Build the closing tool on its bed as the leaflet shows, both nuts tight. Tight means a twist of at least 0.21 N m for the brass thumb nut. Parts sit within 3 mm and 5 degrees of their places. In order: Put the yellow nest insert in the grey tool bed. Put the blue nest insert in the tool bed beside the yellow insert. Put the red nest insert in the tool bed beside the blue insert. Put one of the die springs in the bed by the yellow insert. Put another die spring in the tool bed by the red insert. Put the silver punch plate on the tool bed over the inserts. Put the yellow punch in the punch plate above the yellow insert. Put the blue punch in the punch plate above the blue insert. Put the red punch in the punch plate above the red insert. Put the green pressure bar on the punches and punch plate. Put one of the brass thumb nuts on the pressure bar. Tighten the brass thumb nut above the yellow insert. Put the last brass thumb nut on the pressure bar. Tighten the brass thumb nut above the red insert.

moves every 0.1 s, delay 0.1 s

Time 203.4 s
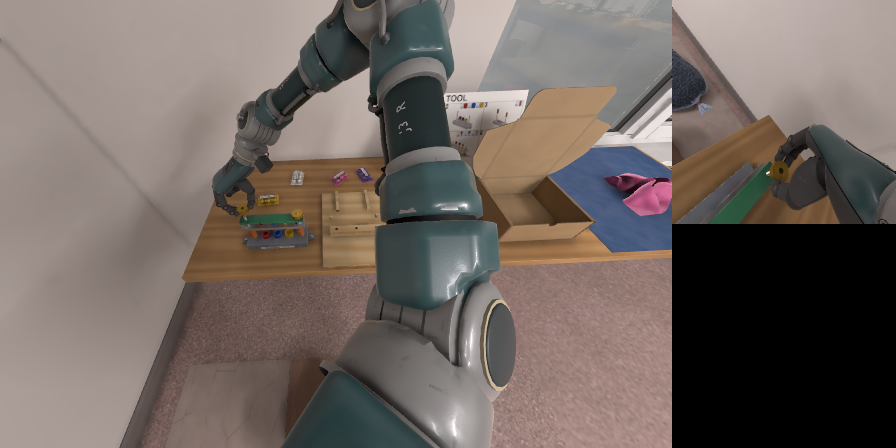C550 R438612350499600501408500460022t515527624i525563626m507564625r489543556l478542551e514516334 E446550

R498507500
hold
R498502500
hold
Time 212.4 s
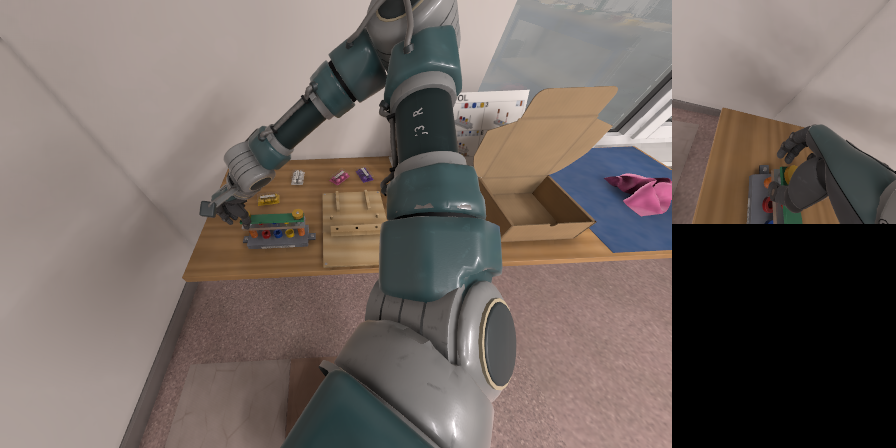C550 R441616344500600500410500544036t517523624i524572625m507576626r490540566l478539560e527520336 E446550

R512505535m498491498
R500506536m497482497
R487506524t499500500i496489499m499487497
R474502503i498493499m500498500
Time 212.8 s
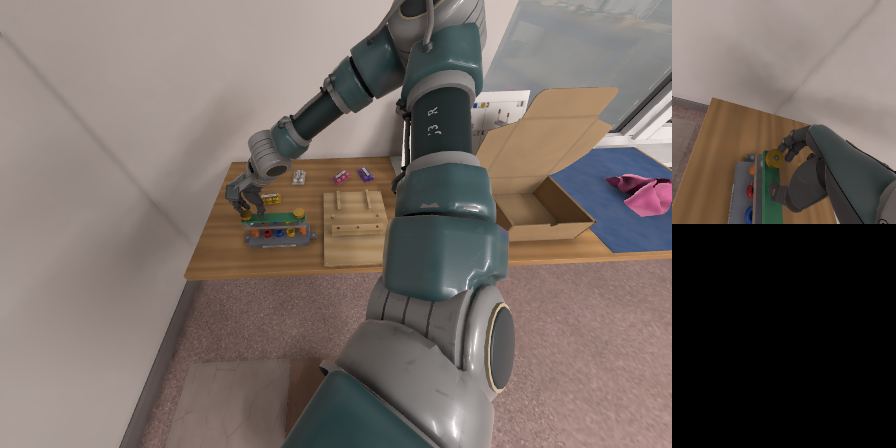C550 R443617356500600499410501544035t516522624i524574626m506571625r490540566l478539560e524518335 E446550

R474501487i500499500m500502501
R484502480
R498502483m500502500e520500500
R507501490t505502500
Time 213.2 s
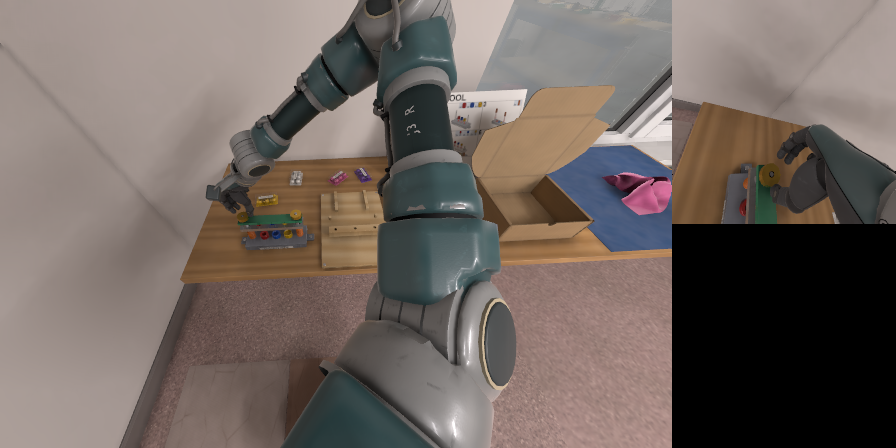C550 R436617351501600500410501544038t510518624i524571625m506571625r490540566l478539560e519518335 E446550

R507502498t506504500
Rt502502500
Rt500501500
Rt499500500
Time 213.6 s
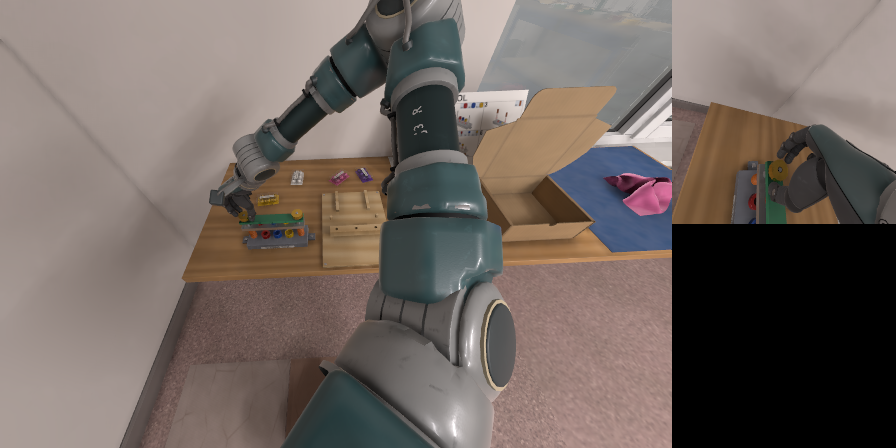C550 R439617351500600500410501544034t516522624i524571625m506572625r490540566l478539560e521518335 E446550

hold
hold
hold
hold
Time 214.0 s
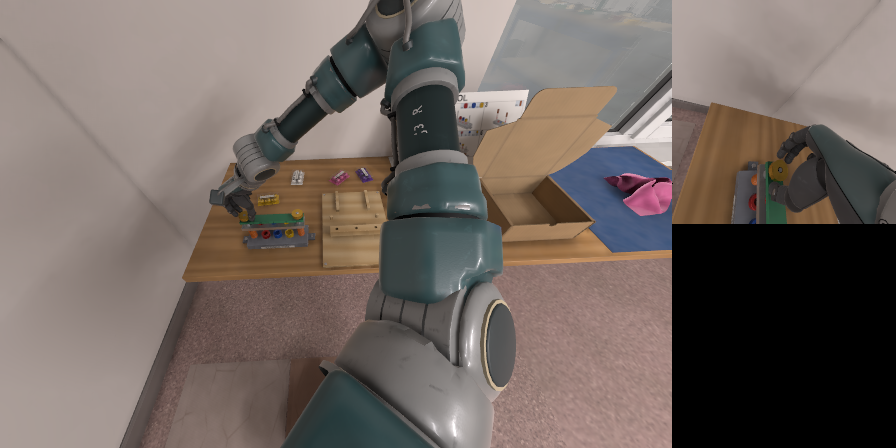C550 R439617351500600500410501545034t515522624i524571625m506572625r490540566l478539560e521518335 E446550

R499503499
hold
hold
hold
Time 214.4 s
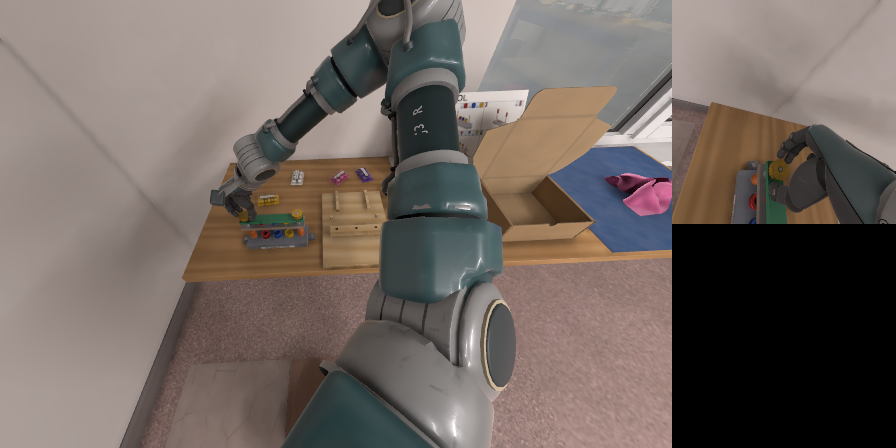C550 R439617351500600500410500544034t515522624i524571625m506572625r490540566l478539560e521519336 E446550

R491503484
R487502472
R502502480
R521503498
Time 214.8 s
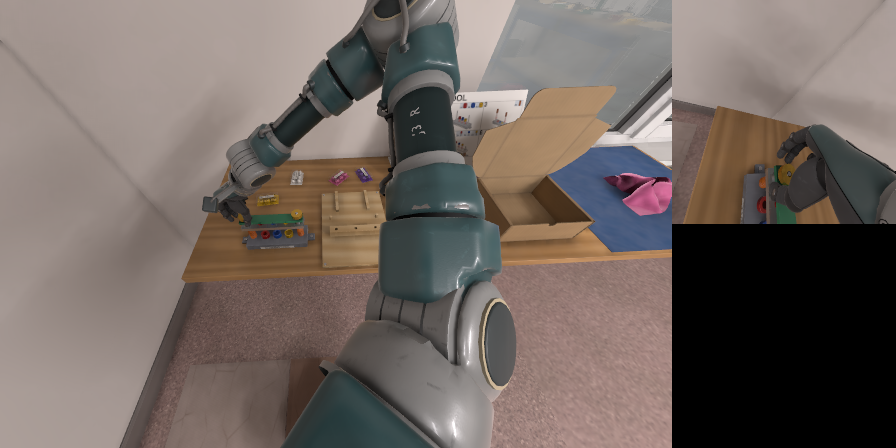C550 R436617343500600500410501544034t515522624i524571625m506572625r490540566l478539560e521520336 E446550

R527503516
R520504529
R507506537m497485498
R495506535m497481497
